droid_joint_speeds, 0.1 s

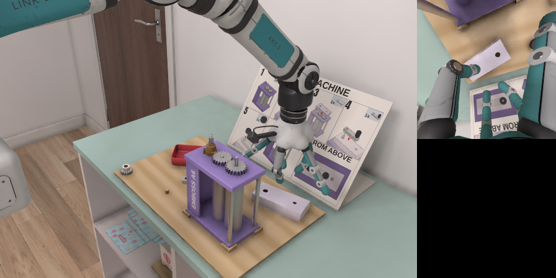R joints 9 72 59 -1 49 -20, 734 -110 109, 0 -1 -100, 98 20 0, 50, tips 0 -33 147, 113 -37 129, 19 27 147, -20 27 146, -111 -36 131. Torso joints 858. Base. Camera 74 -512 653, 60 61 -52, 72 -69 1

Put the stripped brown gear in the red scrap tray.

[-0.03, -0.55, 0.44, 0.07, 0.16, -0.15, 0.75, 0.000, -0.044, -0.010, 0.000, 0.000, 0.000, 0.029, 0.033, -0.009, -0.039, 0.045, -0.009, 0.000, 0.000, 0.000, 0.000, 0.000, 0.000, 0.00]
